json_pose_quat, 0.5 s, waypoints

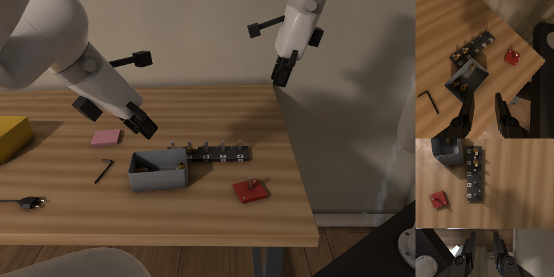R 467 -298 1006, 16 21 -96, 81 -59 1, 28. L 477 66 989, 1 -51 -86, -98 -19 10, 34. Camera -65 244 1278, 73 -45 -51, -55 -83 -5
{"right": {"position": [0.467, -0.298, 1.006], "rotation": [0.058, -0.883, -0.450, -0.122], "gripper": 0.028}, "left": {"position": [0.477, 0.066, 0.989], "rotation": [0.205, 0.751, -0.603, 0.171], "gripper": 0.034}}

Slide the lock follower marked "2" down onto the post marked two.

{"right": {"position": [0.450, -0.330, 1.019], "rotation": [0.059, -0.883, -0.451, -0.117]}, "left": {"position": [0.520, 0.009, 0.914], "rotation": [0.094, 0.751, -0.645, 0.106], "gripper": 0.020}}
